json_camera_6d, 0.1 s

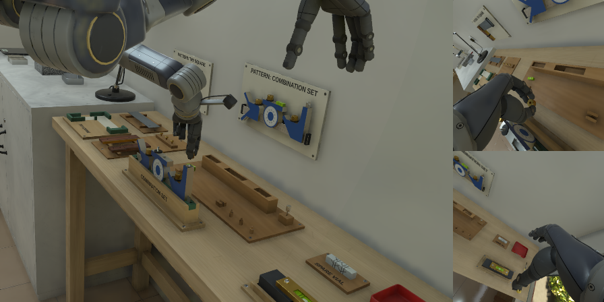R 138 -134 675, -12 93 34, 82 -10 56, 96, tips 15 -12 123, 21 106 124, 4 106 125, -13 107 122, -28 104 102. L -93 4 1186, -11 93 35, -3 34 -94, 11, tips 15 -35 124, 24 -61 125, 7 -60 124, -10 -42 58, -22 -41 53. Base. Camera 534, 12 -93 -34
{"right": {"position": [0.138, -0.134, 0.675], "rotation": [-0.558, -0.350, 0.753, 0.821, -0.100, 0.562], "gripper": 0.096, "thumb": [0.015, -0.012, 0.123], "index": [0.021, 0.106, 0.124], "middle": [0.004, 0.106, 0.125], "ring": [-0.013, 0.107, 0.122], "little": [-0.028, 0.104, 0.102]}, "left": {"position": [-0.093, 0.004, 1.186], "rotation": [0.993, 0.115, 0.008, -0.032, 0.344, -0.938], "gripper": 0.011, "thumb": [0.015, -0.035, 0.124], "index": [0.024, -0.061, 0.125], "middle": [0.007, -0.060, 0.124], "ring": [-0.010, -0.042, 0.058], "little": [-0.022, -0.041, 0.053]}, "base": [0.000, 0.000, 0.000]}

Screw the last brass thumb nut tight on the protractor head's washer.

{"right": {"position": [0.138, -0.133, 0.675], "rotation": [-0.558, -0.351, 0.752, 0.821, -0.100, 0.562], "gripper": 0.096, "thumb": [0.015, -0.012, 0.123], "index": [0.021, 0.106, 0.124], "middle": [0.004, 0.106, 0.125], "ring": [-0.013, 0.107, 0.122], "little": [-0.028, 0.104, 0.102]}, "left": {"position": [-0.133, -0.024, 1.166], "rotation": [0.981, 0.161, -0.104, -0.152, 0.319, -0.936], "gripper": 0.000, "thumb": [0.015, -0.041, 0.122], "index": [0.023, -0.057, 0.124], "middle": [0.007, -0.057, 0.123], "ring": [-0.011, -0.043, 0.056], "little": [-0.021, -0.042, 0.052]}, "base": [0.000, 0.000, 0.000]}
